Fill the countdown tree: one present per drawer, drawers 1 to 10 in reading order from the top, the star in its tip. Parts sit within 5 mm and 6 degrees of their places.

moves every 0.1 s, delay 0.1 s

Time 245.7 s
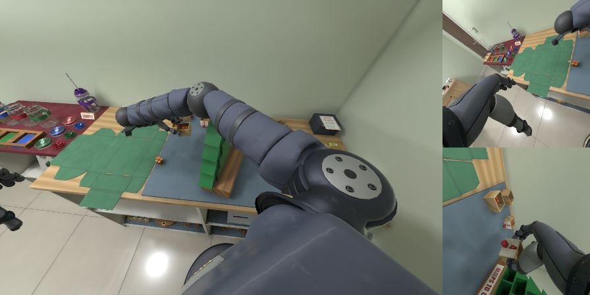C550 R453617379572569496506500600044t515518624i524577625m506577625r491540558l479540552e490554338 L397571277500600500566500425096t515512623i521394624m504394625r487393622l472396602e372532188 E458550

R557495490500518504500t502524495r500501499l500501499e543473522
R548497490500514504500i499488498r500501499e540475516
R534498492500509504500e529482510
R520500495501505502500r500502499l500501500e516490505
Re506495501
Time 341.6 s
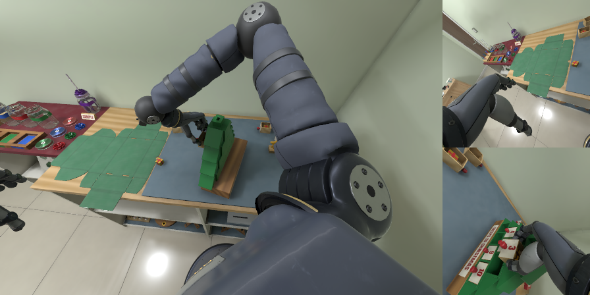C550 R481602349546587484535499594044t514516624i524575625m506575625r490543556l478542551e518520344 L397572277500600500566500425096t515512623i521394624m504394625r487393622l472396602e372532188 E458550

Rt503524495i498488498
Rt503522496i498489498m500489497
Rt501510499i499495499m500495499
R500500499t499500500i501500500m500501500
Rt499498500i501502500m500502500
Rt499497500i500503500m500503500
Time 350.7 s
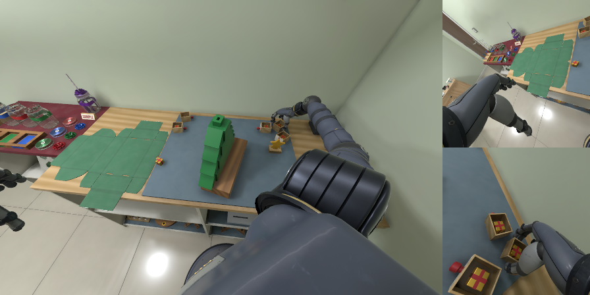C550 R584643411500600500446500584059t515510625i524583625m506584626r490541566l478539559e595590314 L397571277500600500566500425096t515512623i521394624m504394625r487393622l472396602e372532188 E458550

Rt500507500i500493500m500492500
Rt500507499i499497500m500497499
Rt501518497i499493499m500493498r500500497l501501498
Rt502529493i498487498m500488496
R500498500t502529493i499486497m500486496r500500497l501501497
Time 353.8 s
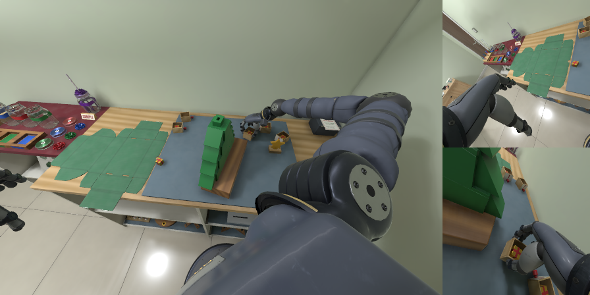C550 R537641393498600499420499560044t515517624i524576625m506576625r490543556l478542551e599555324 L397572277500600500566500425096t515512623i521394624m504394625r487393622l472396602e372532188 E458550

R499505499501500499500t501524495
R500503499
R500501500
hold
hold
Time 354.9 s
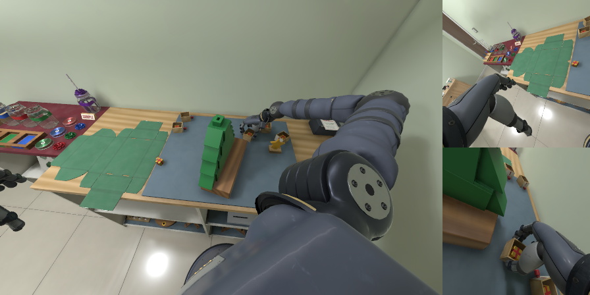C550 R537643393499600500420500560048t515514625i524578625m506578626r490543556l478542551e599555325 L397572277500600500566500425096t515512623i521394624m504394625r487393622l472396602e372532188 E458550

Rt500493500i500507500m500508500r500499502l500499501
Rm500506500r500500504l501498505
Rt500496500r500499504l500499503
Rt500499500r500497504l501498504
Rr500498504l501498503
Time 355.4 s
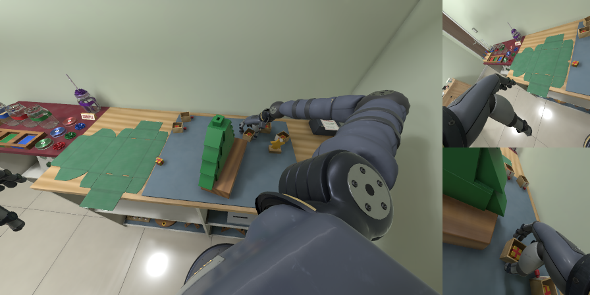C550 R537643393499600500420500560062t515508625i524585625m506585626r490541561l478540555e599555325 L397572277500600500566500425096t515512623i521394624m504394625r487393622l472396602e372532188 E458550

R500498500r500498504
R500493499r500500502l500500502
R501485501r500500502
R504478504498500501500r500500502l500500501
R508478509495500503500r500500502l500500501e501497501
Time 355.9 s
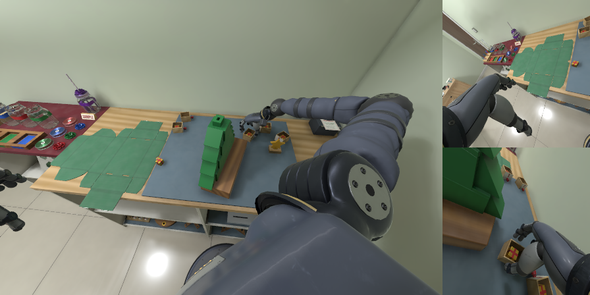C550 R538637393499600499420500561062t515508625i524585625m506585626r490540565l478539558e601556322 L397572277500600500566500425096t515512623i521394624m504394625r487393622l472396602e372532188 E458550

R512482515492500505500
R511489517491500505500
R508494514493499505500
R505498508
R502500502499500501500
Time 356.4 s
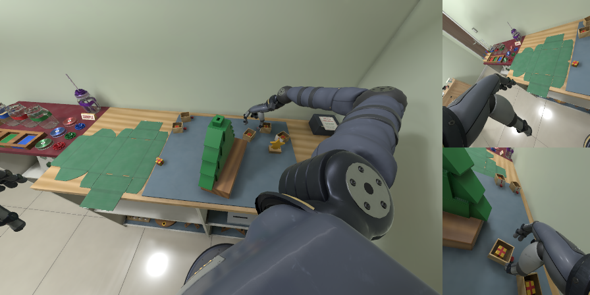C550 R543631399491599487420500560062t515508625i524585625m506585626r490540566l478539559e597553327 L397572276500600500566500425096t515512623i521394624m504394625r487393622l472396602e372532188 E458550

hold
hold
R500500500
hold
hold
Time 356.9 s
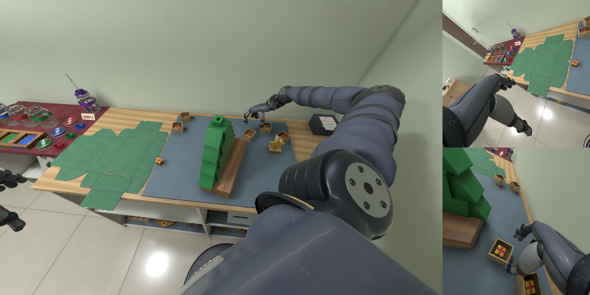C550 R543632400490599486420500560062t515508625i524585625m506585626r490540566l478539559e596553327 L397572277500600500566500425096t515512623i521394624m504394625r487393622l472396602e372532188 E458550

hold
R500504500
R500510499
R499518499
R499522499e491501508
R499522499e492504507 Le499502500
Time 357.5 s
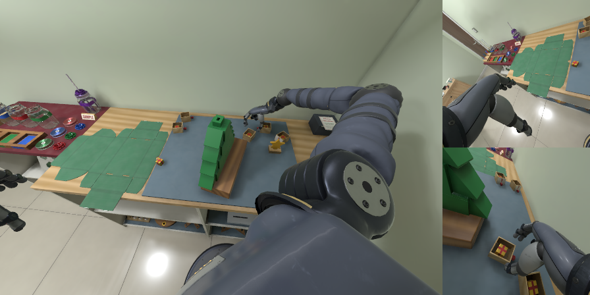C550 R542637399490599486420500560062t515508625i524585625m506585626r490540566l478539559e594553330 L397572277500600500566500425096t515512623i521394624m504394625r487393622l472396602e372532188 E458550

R499517499500500501500e493504505
R500511498e495502504
R499505499e497502501
Re500502500
hold
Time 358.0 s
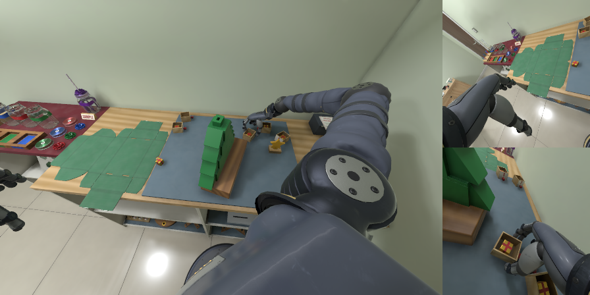C550 R542644399489598486420500560062t515508625i524585625m506585626r490540566l478539559e592554332 L397571277500600500566500425096t515512623i521394624m504394625r487393622l472396602e372532188 E458550

hold
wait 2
Rt500508500i500492500m500491500
R500500500t500512500i500488500m500488500
Rt500511500
Rt500503500
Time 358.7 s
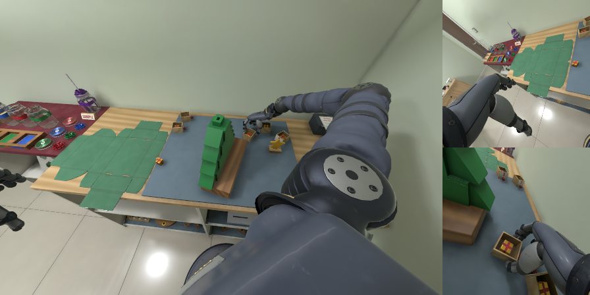C550 R542643399489598486420500560047t515515625i524577626m506577626r490540566l478539559e592554331 L397571277500600500566500425096t515512623i521394624m504394625r487393622l472396602e372532188 E458550

Rt501509498i499496499m500495498r500500499
Rt501521496i499491498m500490497r500500497l501501498
Rt502531492i498486497m500486495l501501497
Rr500500497
R500498500t502531492i498484497m500484495r500500497l501501498
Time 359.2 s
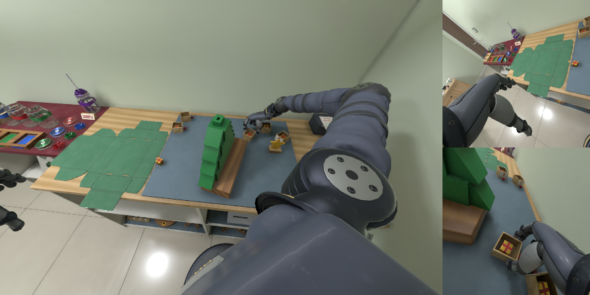C550 R542643399489598486420500560044t515516624i524576625m506575625r490540563l479539557e592554331 L397571277500600500566500425096t515512623i521394624m504394625r487393622l472396602e372532188 E458550

R500495500i499484497r500500497l501501498
R499486499500499500500t502529493r500500497l500500498
R497475498500496500500t502527494i499486498m499486496r500500497l500500498
R493463498500491500500t502525495i498488498m499487497l500500498
R489453496500486500500t502523496i499489498m499488497r500501498l500501498
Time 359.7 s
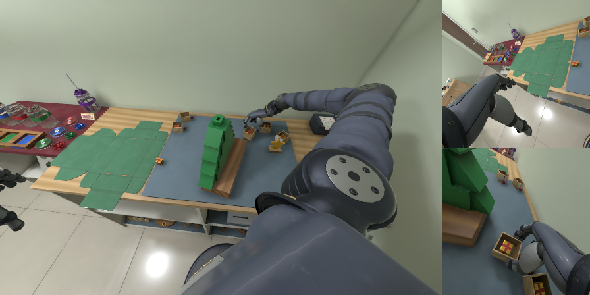C550 R541636398490599486418500557044t515516624i524575626m506575625r490540559l479540554e595553329 L397571277500600500566500425096t515512623i521394624m504394625r487393622l472396602e372532188 E458550

R484447495499483500500t502521496m500489497r500501498l500501498
R481446494499480500500t502519496i499490498m500490497
R478446494499478500500t502519497i499491499r500501499l500501499
R475446494500477500500i499491498
R470448494500476500500t502523496i499489498m500489497r499501499
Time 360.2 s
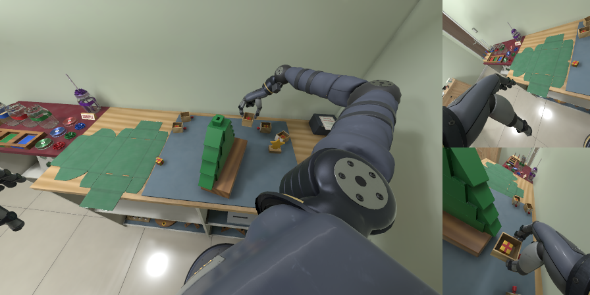C550 R533610396495598483404500528045t515515624i524575626m506575626r490541557l478541551e593551330 L397571277500600500566500425096t515512623i521394624m504394625r487393622l472396602e372532188 E458550

R466451493499475500500t501524495r499501499
R462455493499473500500t502525495m500488497r499501499
R458459493499471500500i499488498r500502499
R453466492499470500500
R449473490500469500500
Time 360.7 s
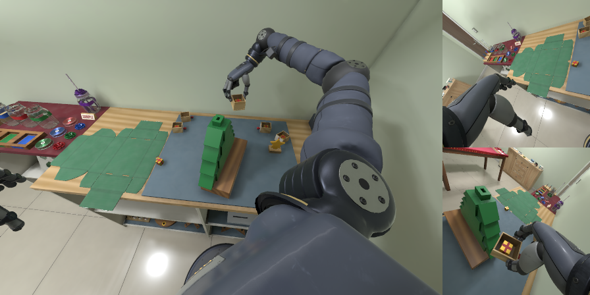C550 R514584393503598483402500480045t515515624i524575625m507575626r490542556l478542551e575543343 L397571277500600500566500425096t515512623i521394624m504394625r487393622l472396602e372532188 E458550

R446483488500468500500
R445493486500468500500t502524496i498489498m499489497e431490514
R447505483500469500500e436495507
R452517479500470500500
R462528474500474499500t502523496i499489498
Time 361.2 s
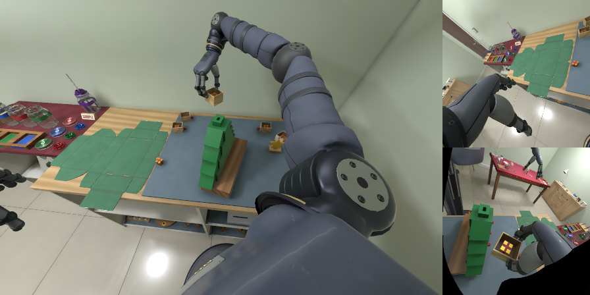C550 R486577386512598487430500428045t515515625i524575625m506575626r490543556l478542551e542538351 L397572277500600500566500425096t515512623i521394624m504394625r487393622l472396602e372532188 E458550

R475536471500478500500
R491539469500484501500e505513502
R505538468500489500500t501522496i499490498m500490497
R512531472500494500500
R512521480
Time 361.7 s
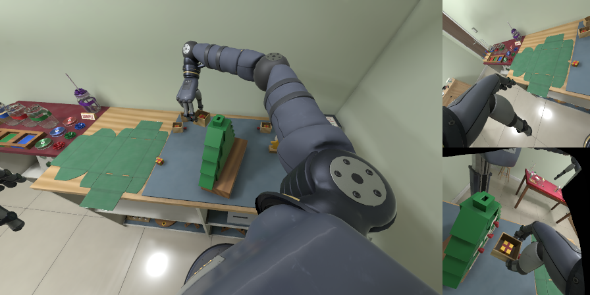C550 R475596371517598493462500407045t515515625i524575625m506575626r490543556l478542551e535544352 L397571277500600500566500425096t515512623i521394624m504394625r487393622l472396602e372532188 E458550

R508511489500499501500
R503504496
R501500499
hold
hold
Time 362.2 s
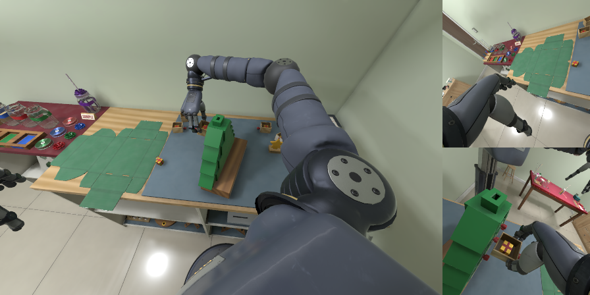C550 R479602365516598494465500406045t515515625i524575625m506575626r490543556l478542551e542547352 L397571277500600500566500425096t515512623i521394624m504394625r487393622l472396602e372532188 E458550

hold
hold
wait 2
R501500499
R503499498500500499500
R504499497
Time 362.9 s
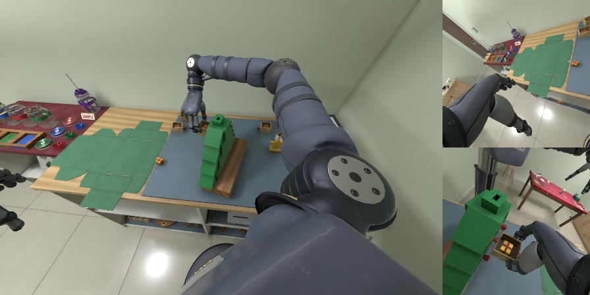C550 R479602365517598494465500407045t515515625i524575625m506575626r490543556l478542551e542547352 L397571277500600500566500425096t515512623i521394624m504394625r487393622l472396602e372532188 E458550

R504499497
R505499497
R505499497
R505500498
R505500498
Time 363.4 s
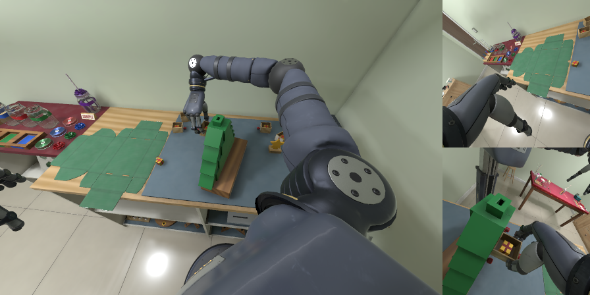C550 R482602363517598494465500406045t515515625i524575625m506575626r490543556l478542551e545547352 L397571277500600500566500425096t515512623i521394624m504394625r487393622l472396602e372532188 E458550

R505500498
R506500498
R506499498
R505499498
R505500498
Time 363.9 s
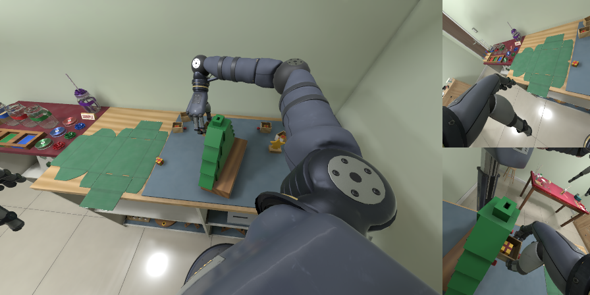C550 R485601362517598494465500406045t515515625i524575625m506575626r490543556l478542551e549547352 L397571277500600500566500425096t515512623i521394624m504394625r487393622l472396602e372532188 E458550

R505500498e505496499
R506500498
R505500498
R504500498
R503499499
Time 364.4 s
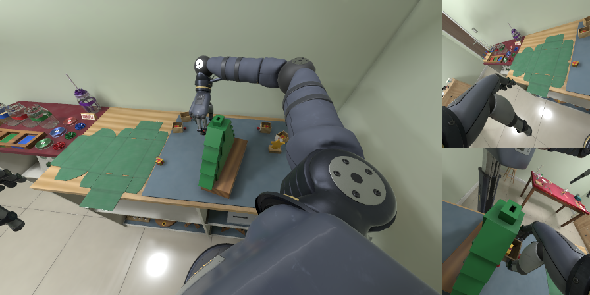C550 R487602361517598494465500406045t515515625i524575625m506575626r490543556l478542551e551546351 L397571277500600500566500425096t515512623i521394624m504394625r487393622l472396602e372532188 E458550

hold
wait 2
Rt500512499i500495500m500495499
Rt500499500i500499500m500499500
Rt500499500i500501500m500501500
Rt500498500i500503500m500503500
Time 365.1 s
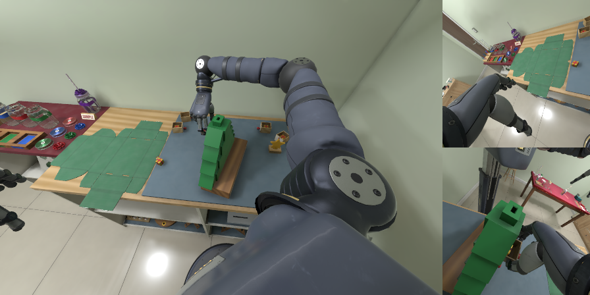C550 R488602361517598494465500406047t515514625i524576626m506576626r490543556l478542551e552546351 L397571277500600500566500425096t515512623i521394624m504394625r487393622l472396602e372532188 E458550

Rt500497500i500504500m500504500
Rt500494500i500507500m500507500r500499502l500499501
Rt500497500i500505500r500496504l500500503
Rr500499505l500499504
Rr500499503l501497504
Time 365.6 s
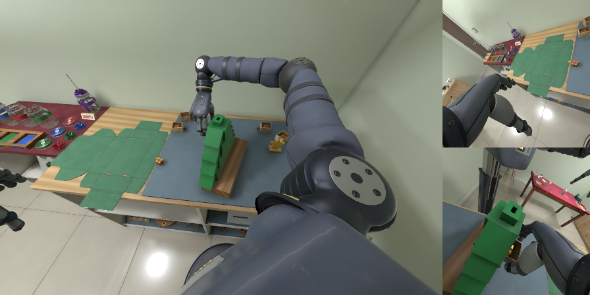C550 R488602361517598494465500406059t515509625i524583626m506583626r490542557l478541552e552546351 L397571277500600500566500425096t515512623i521394624m504394625r487393622l472396602e372532188 E458550

Rt500501500r500500506l501498505
R497500500
R492500502r500500504
R485501506r500500502l500500502
R477502511
